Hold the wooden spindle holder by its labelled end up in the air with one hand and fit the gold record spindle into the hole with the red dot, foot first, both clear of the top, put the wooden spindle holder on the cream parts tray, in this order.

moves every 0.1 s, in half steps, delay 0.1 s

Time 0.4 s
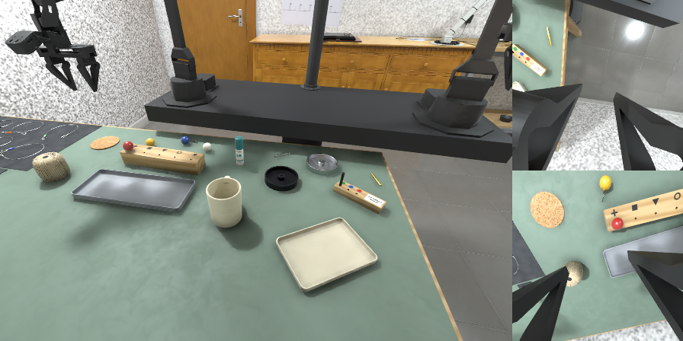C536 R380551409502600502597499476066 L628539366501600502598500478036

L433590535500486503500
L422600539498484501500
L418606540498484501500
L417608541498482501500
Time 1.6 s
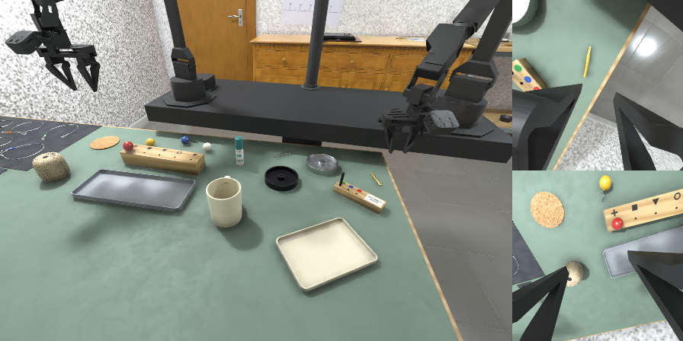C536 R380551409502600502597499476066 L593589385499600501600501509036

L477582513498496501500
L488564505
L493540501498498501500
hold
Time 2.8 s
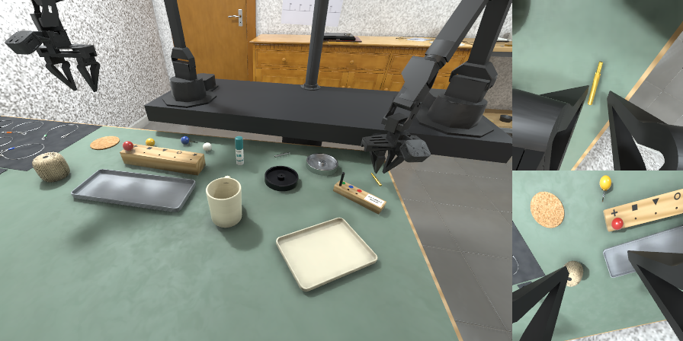C536 R380551409502600502597499476066 L590605386498600500599502511022

L486532481495500507500
L487524485
L488514489
L488506489
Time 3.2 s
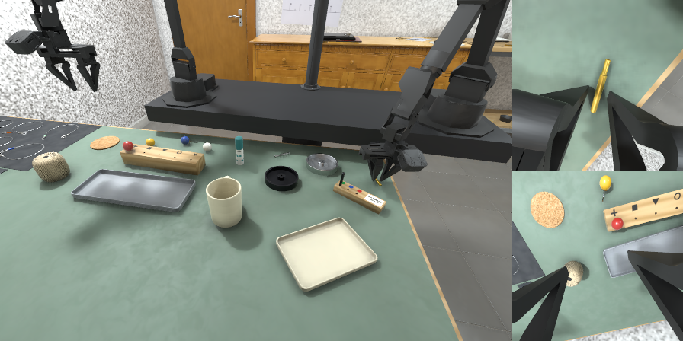C536 R380551409502600502597499476066 L590610384497600499599503510022

hold
L489502491498500504477
hold
L492492497497500503500
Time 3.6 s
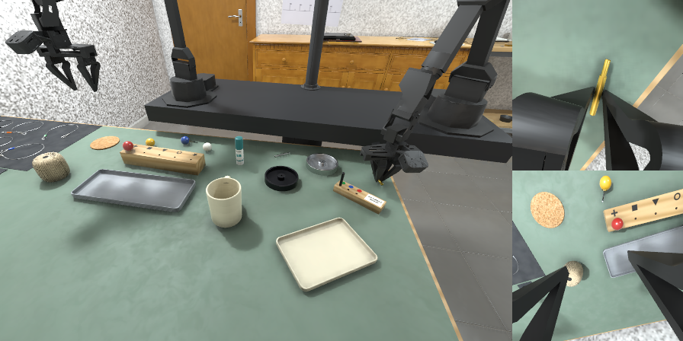C536 R380551409502600502597499476066 L591610384498600499599502510006

L493492495497500503508
hold
L496492495498500501500
hold
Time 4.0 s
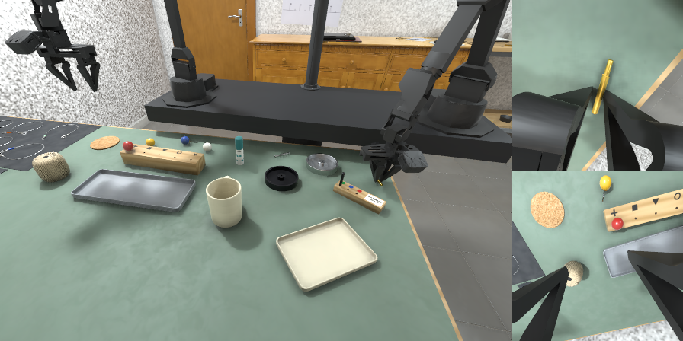C536 R380551409502600502597499476066 L590610384497600499599503510013

L496492495498500501487
hold
L496490495
L492490497498500504500
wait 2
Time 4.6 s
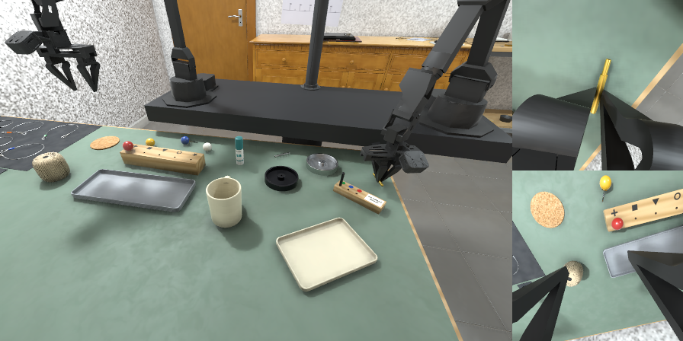C536 R380551409502600502597499476066 L591610384498600499599502510006

hold
hold
L492478497
L490464495
L483438493498500507500
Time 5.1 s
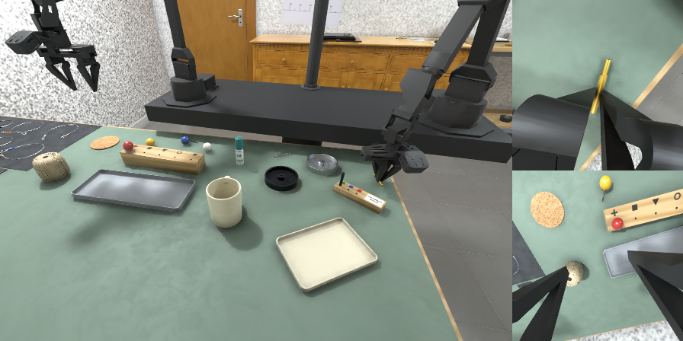C536 R380551409502600502597499476066 L591610384498600500599502511006

L472418490497500508500
L456408486498500510500
L436410482
L412422479500502506500
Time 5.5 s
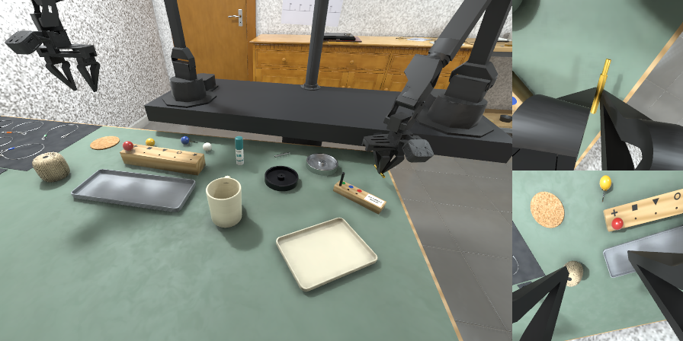C536 R380551409502600502597499476066 L587599383497600500599503511006

L395436478500502503500
L378446474
L373458471
L368464465500502500500
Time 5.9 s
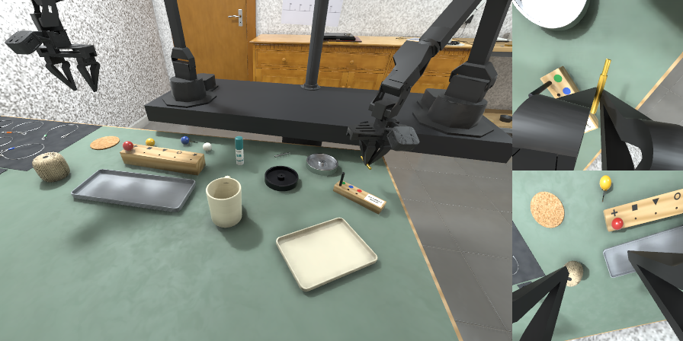C536 R380551409502600502597499476066 L571592380496600501599504510006

L367470460
L367482457500502503500
L368492453500502503500
L369506450
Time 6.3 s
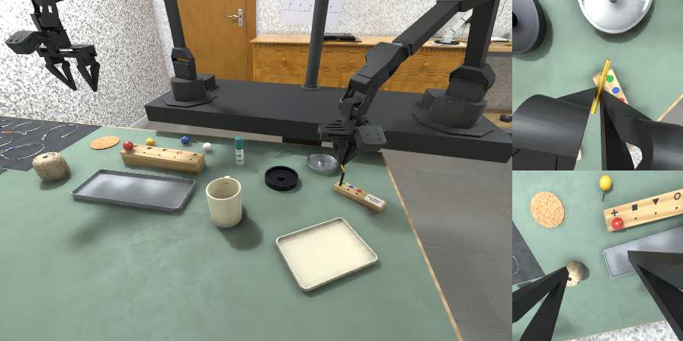C536 R380551409502600502597499476066 L551590373497600501600503509006

L371518451500502503500
L380530454
L391540460
L413546467498502504500
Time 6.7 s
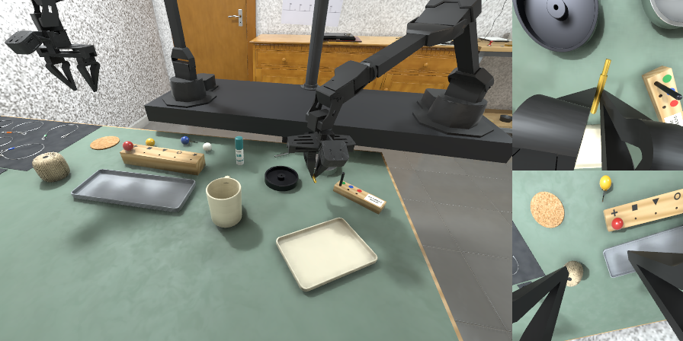C536 R380551409502600502597499476066 L533596366497600502600503509006

L436546476
L461536486
L475524493498500504500
L483508496
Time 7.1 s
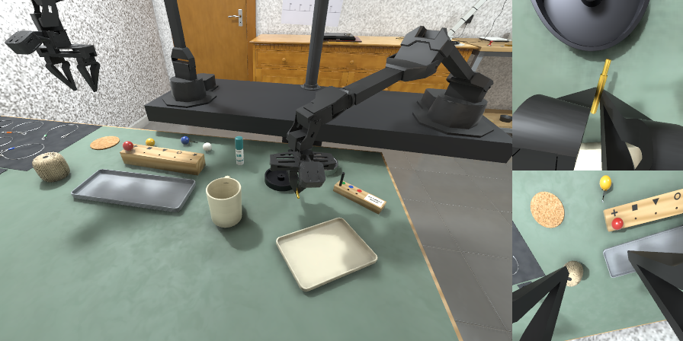C536 R380551409502600502597499476066 L526605363497600502600503508006

hold
hold
hold
L486484491
L487486485495500507500
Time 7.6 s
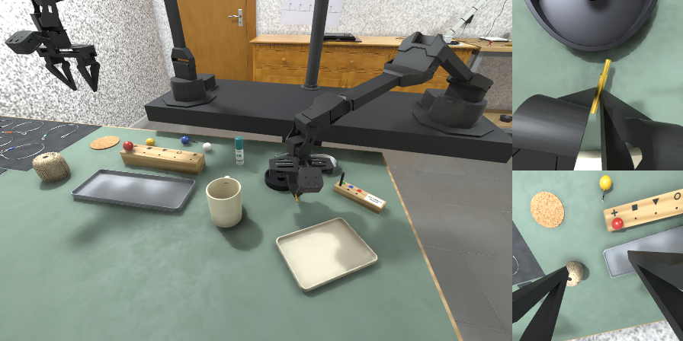C536 R380551409502600502597499476066 L526607363497600502600502508006

L487494479
L489498475495500507500
L490502474
L490498477495498507500
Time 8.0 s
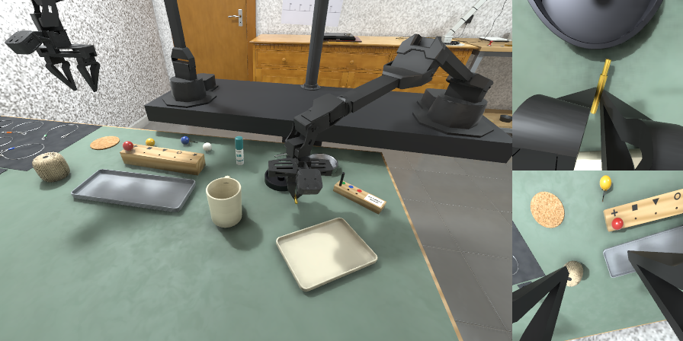C536 R380551409502600502597499476066 L526609362497600502600503508006

L488490481
L488486486
hold
hold
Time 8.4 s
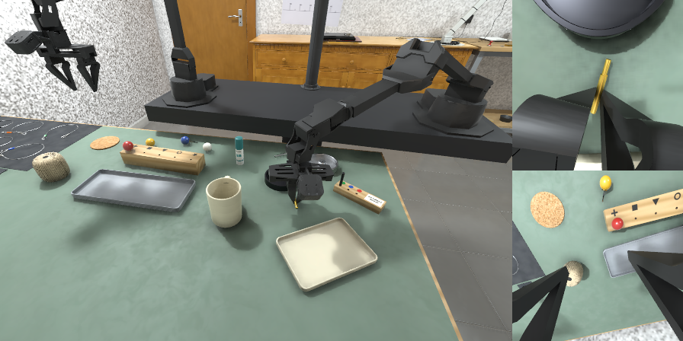C536 R380551409502600502597499476066 L526610361496600501600504508006

L489482491495500504514
hold
hold
hold
L488468492497500505500
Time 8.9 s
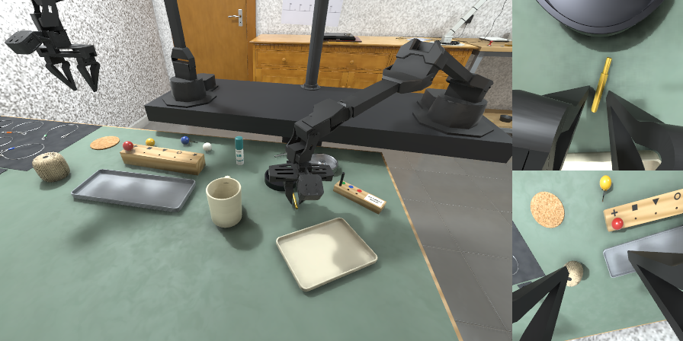C536 R380551409502600502597499476066 L526610360496600500600504508020

L485440492497500508500
R500492497 L484414490495500510500
R506496498498500501500 L484390490495502510500
R520500496497500500470 L488376489495508512538
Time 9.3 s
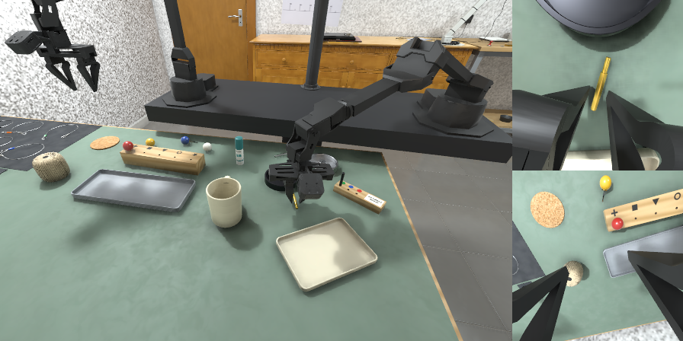C536 R380551409501600502597499476066 L526607360496600500600504508020

R537506491497498500500 L496384490495516512500
R561510481494496502500 L506404489493526514500
R583512473491494502500 L515422487491534514500
R599512467489492502500 L521436484489542515500
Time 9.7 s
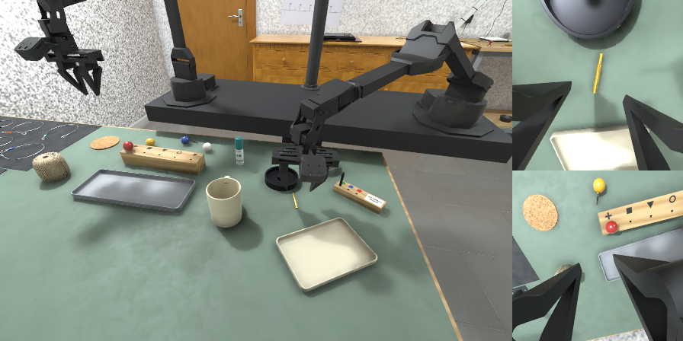C536 R386554408502600503597499476036 L527598360494600500600506498058

R607514464489492502500 L524444485489544515500
R610518465489492502500 L526448485489546515500
R611526466491492502500 L526448485489546515500
R611528466493490501500 L526448485489546515500
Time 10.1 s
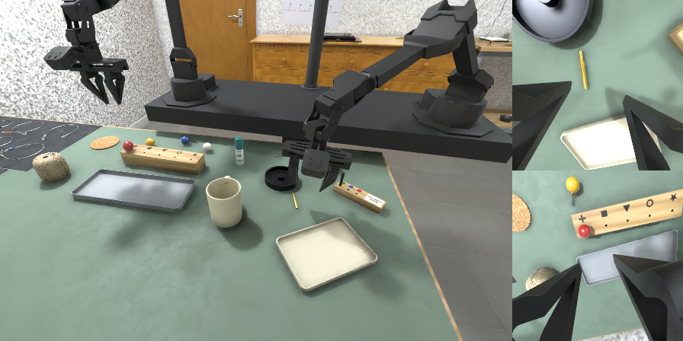C536 R404560402501600500598499480036 L534596359490599499594509468058

R611528466493492501500 L528448486489546515500
R610530467493492501500 L528450486489546515500
R611534469493492501500 L528452486488546513500
R610530467491490502500 L528452486488546513500
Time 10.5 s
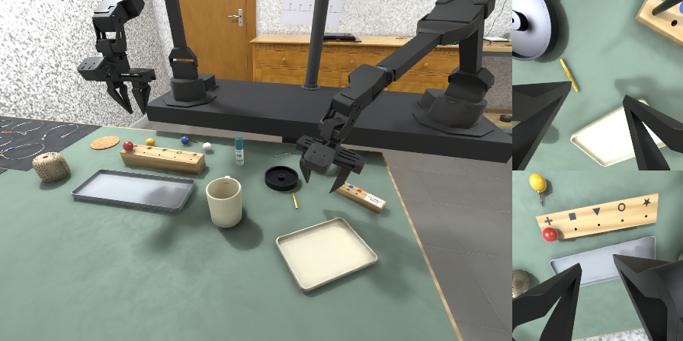C536 R422565397501600497599499484036 L540595358486599499581511443058

R610528462491490502500 L529452485488546513500
R610526459489490502500 L528452486489546515500
R609524457489492502500 L529454485489546515500
R611520453487492501500 L529456485488546513500
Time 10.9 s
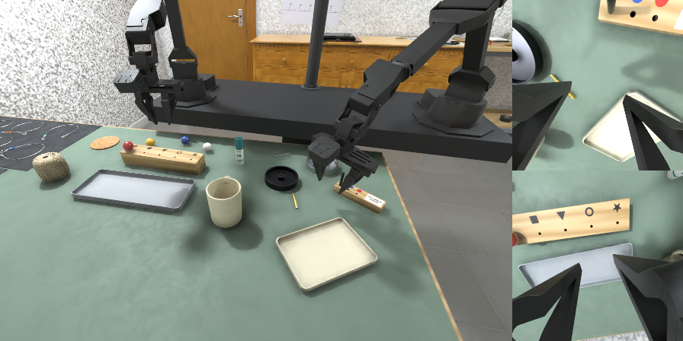C536 R439571392500600494599499488036 L546593358483598500562511422058

R611522453489492499500 L531456486489546512500
R612522455489490499500 L529456488489546512500
R612522455490490501500 L529456488489546512500
R612520455489490502500 L531458486488544513500
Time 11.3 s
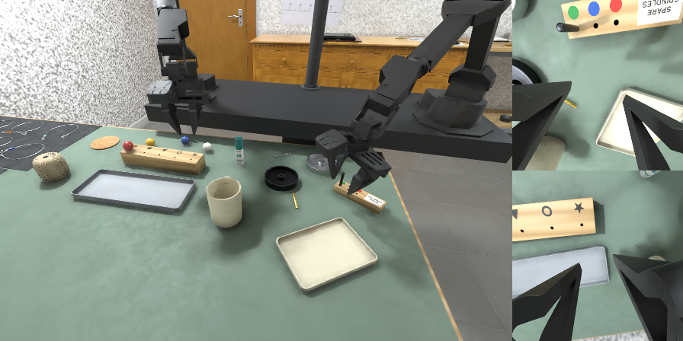C536 R456576387500600490600499492036 L553592357480598502537510408058

R612522455489492499500 L531458486488544513500
R613522456489492499500 L532458488489544512500
R613524456489492499500 L532460488489546512500
R616524456489490499500 L532460488488546511500
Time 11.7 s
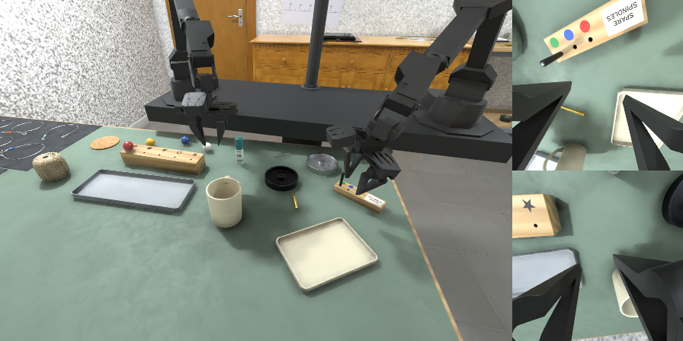C536 R473581382499599487600500496036 L559591356478597505510507401058

R616524456489490499500 L533462489489546509500
R617522458489490499500 L532462488489546509500
R615520458489492499500 L533464489491546511500
R615520458489492499500 L535464491491546511500
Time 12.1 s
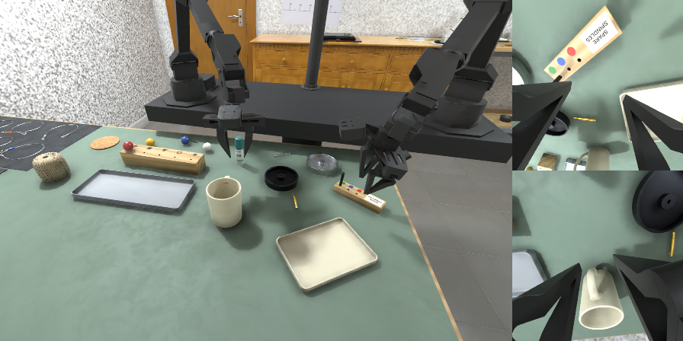C536 R490587376499599483600501501036 L565590356477597508482504402058

R615520458492492499500 L535464491491546511500
R615522458492492499500 L535464491489546509500
R615520458492492499500 L535464491491546508500
R613522459489492499500 L535466491491546508500
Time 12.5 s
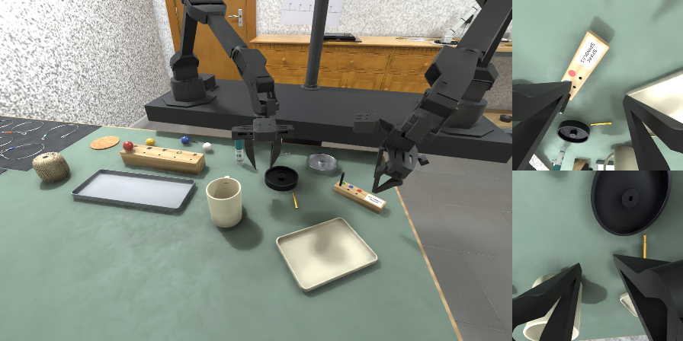C536 R508593371499598481600502505036 L571589355477597511456500410058

R609524463490492498500 L533472489491544508500
R596530466490494498500 L529492491492536507500
R574538472492494497500 L524524494495526504500
R548540479 L517540498500516503500
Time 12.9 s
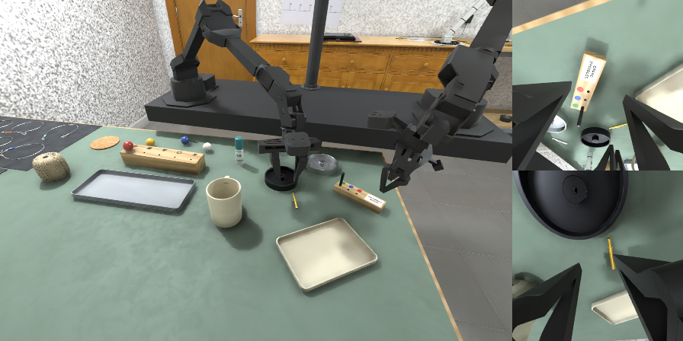C536 R522601367500597478600502509036 L577589355477596514436496423058

R523538487496498498500 L508550501
R512524492 L504540499500502500500
R509506492496500498500
R511492491
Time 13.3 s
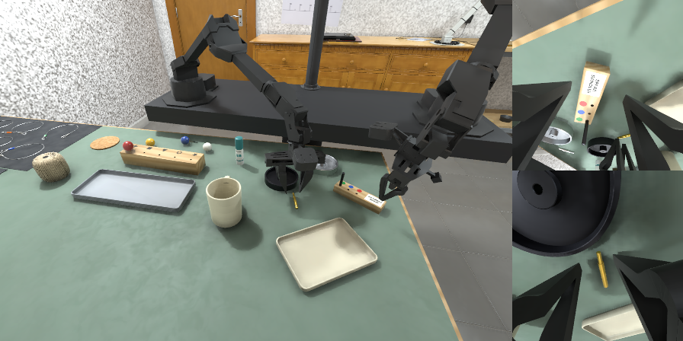C536 R524609367499598478600503509036 L578597355478596515434497425058

hold
hold
R514474480493500492486 L494500500
R516470467492502488500 L493504501
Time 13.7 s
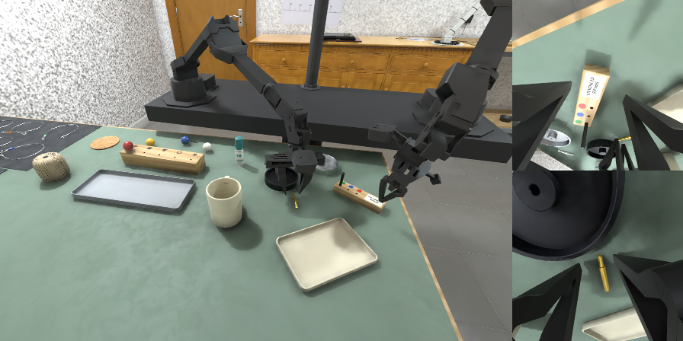C536 R524609367499597478600503509023 L578597355478596515434497425058

R517466453491504484500 L489508502500502503500
R514468440491508481500 L486514505501502502500
R511470437493508480500 L486520505
R511474440494508481500 L484522503
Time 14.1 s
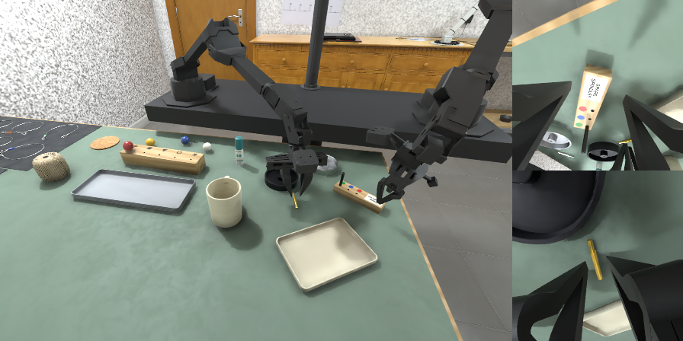C536 R525607361505597475600496506022 L578600356479596517433499425058

R512480450494506484500 L483522499498500501500
R512486463495504488500 L485524498
R513490475495502491500 L486522496
R511490482 L485520495
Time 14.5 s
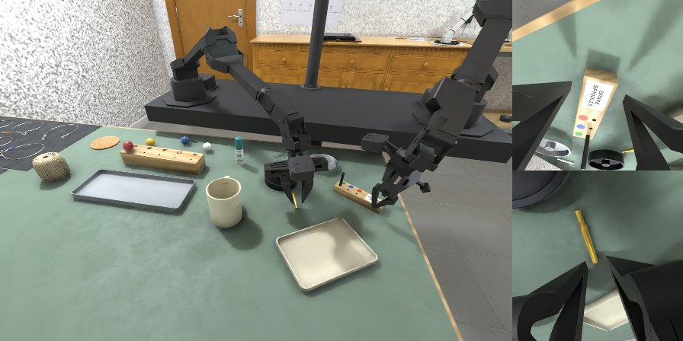C536 R526608355510596474599491504022 L577605357480596518434500425058

R509488486 L486514493
R509486486 L486508493
hold
hold
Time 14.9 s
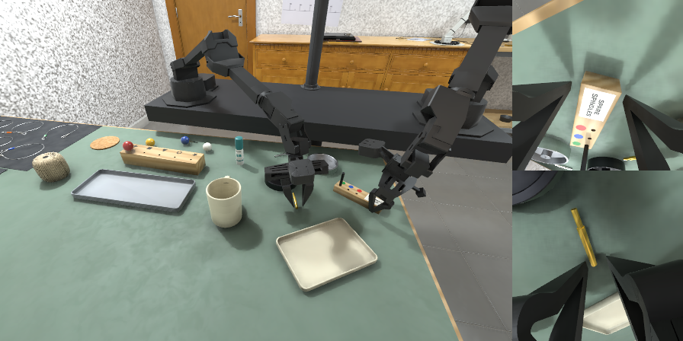C536 R526610355510596474599490504022 L577608358480596518434500425058

hold
R508478488496500495478 L488492492497500503460
L488492492497500503460
L488490492497500503460
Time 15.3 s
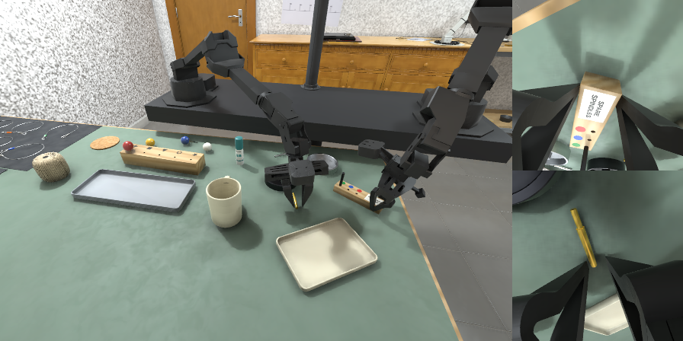C536 R527609355511596474599490504000 L577609358480596518434500425035

R508472491495500497506 L493486492
hold
hold
hold
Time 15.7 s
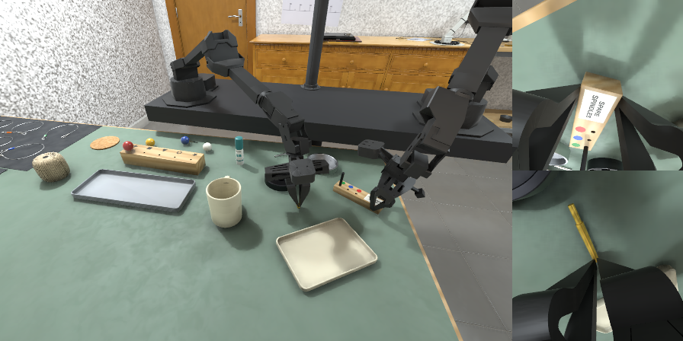C536 R527609355511596474599490504002 L577609358480596518434500425035

R508472491
R508470491
R516456488493500492500
R523442487494500490518
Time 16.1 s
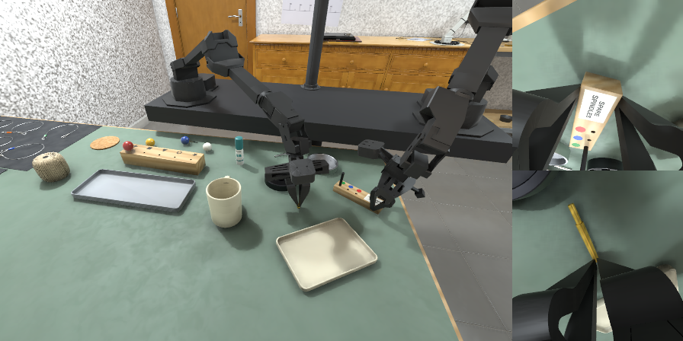C536 R527609354511596474599490504002 L577609358480596518434500425035

R526438488492500488500
hold
hold
R521440484491498492500
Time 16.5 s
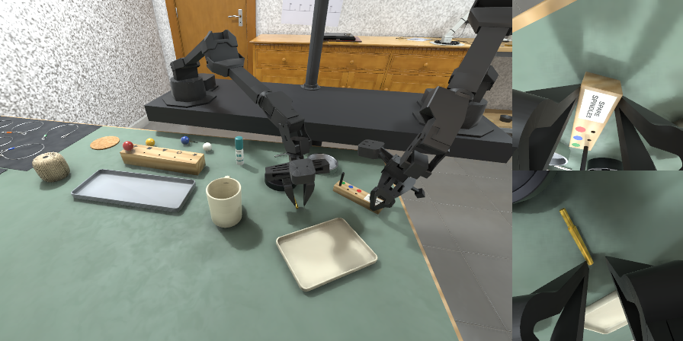C536 R528609355512596474599488503020 L577609358480596518434500425035

R519444488492494494500
R517450493495490494500
R516454497496488495500
R513458499497488497500
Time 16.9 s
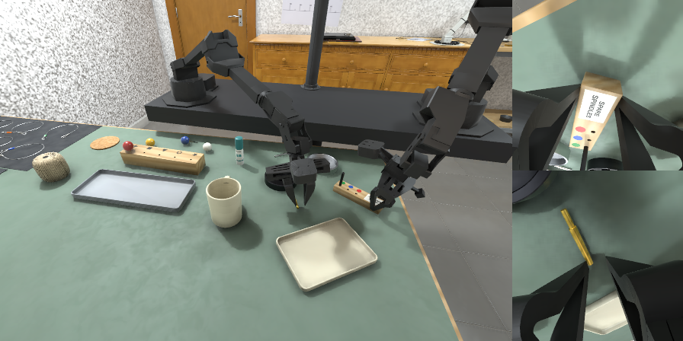C536 R528609355513596475599488508020 L577609358480596518434500425035

hold
hold
hold
R515454492495498494500
